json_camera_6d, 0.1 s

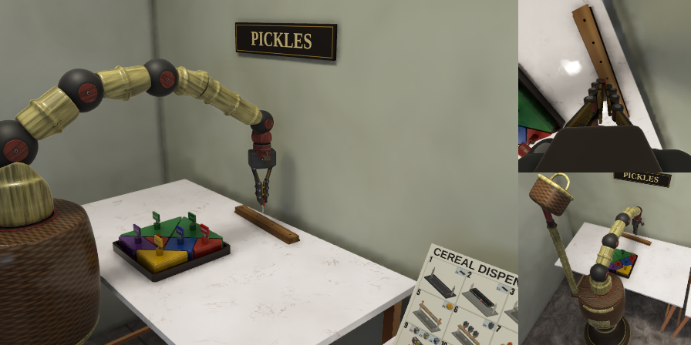R 12 91 1807, 1 95 31, 96 -9 25, 5. Base. Camera 757, -1 -95 -31
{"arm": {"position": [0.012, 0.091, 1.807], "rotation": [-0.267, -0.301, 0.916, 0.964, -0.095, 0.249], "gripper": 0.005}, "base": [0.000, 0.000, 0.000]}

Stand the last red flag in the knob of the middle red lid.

{"arm": {"position": [-0.016, 0.059, 1.778], "rotation": [-0.292, -0.298, 0.909, 0.956, -0.101, 0.274], "gripper": 0.000}, "base": [0.000, 0.000, 0.000]}
